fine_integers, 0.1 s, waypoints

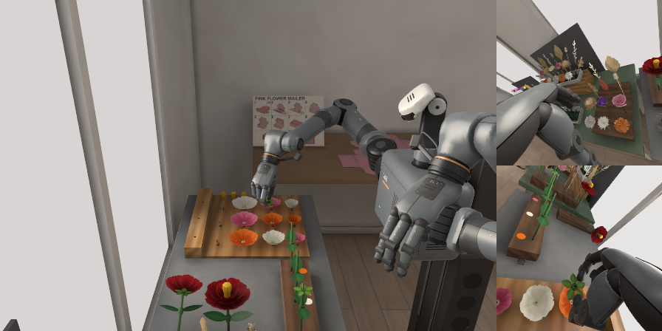R 492 -187 183, 1 -1 -100, 53 85 -1, 12, tips 17 27 107, 26 67 109, 6 44 68, -13 41 61. L 299 478 472, 1 0 -100, -82 -58 -1, 96, tips 17 13 122, 29 -106 123, 6 -107 125, -18 -107 121. Base. Camera 594 1067 910, -3 -91 -42, -100 4 -1
49203,-18743,18340,8713,30104,-121,1163,1722,2708,10727,2575,6662,10927,560,4380,6839,-1331,4109,6067,29923,47803,47186,-27829,14437,-41,9600,1686,1264,12196,2906,-10597,12349,560,-10689,12459,-1799,-10702,12099,0,0,0

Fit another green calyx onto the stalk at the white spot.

51195,-11876,20785,11231,29290,17,917,1789,2991,10641,2593,6459,10824,560,4379,6756,-1329,4111,6056,29995,47824,47159,-27815,14488,-5,9600,1684,1264,12196,2906,-10597,12349,560,-10689,12459,-1799,-10703,12099,4,0,3
